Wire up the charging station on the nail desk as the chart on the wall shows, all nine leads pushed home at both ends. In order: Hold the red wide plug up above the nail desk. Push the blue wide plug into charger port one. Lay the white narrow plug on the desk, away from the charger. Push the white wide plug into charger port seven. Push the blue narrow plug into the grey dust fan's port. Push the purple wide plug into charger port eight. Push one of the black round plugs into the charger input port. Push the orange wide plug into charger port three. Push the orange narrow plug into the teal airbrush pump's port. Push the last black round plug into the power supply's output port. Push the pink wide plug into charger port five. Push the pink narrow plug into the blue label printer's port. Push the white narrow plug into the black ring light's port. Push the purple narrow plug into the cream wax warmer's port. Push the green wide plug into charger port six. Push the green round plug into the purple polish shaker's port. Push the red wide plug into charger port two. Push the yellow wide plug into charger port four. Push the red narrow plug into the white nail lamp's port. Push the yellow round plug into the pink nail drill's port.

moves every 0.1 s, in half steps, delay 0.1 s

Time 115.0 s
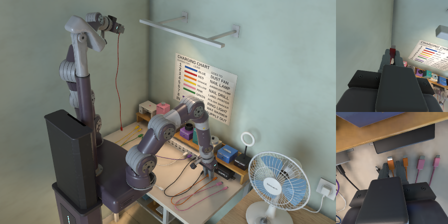C531 R568789572519597517566500425020e533670546 L446623657540542581587510452015e407637554

hold
hold
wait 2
R494476494
R492452486
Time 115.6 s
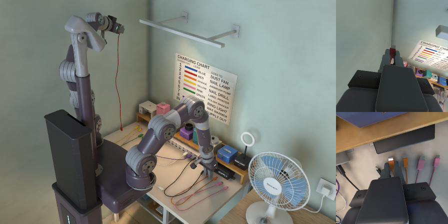C531 R568788572519597516567500425015e533670546 L446623657540542581587510452015e407637554

R496436470499498499500
R501428458497498500500
R494418448497498500500
R484410446497498500500
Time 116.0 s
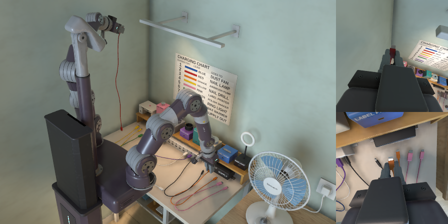C531 R567774566520597516567499426015e528660540 L446623657540542581587510452015e407637554

R467406454
R453406468499498501500
R437412489500496503500
R425424511500496503500
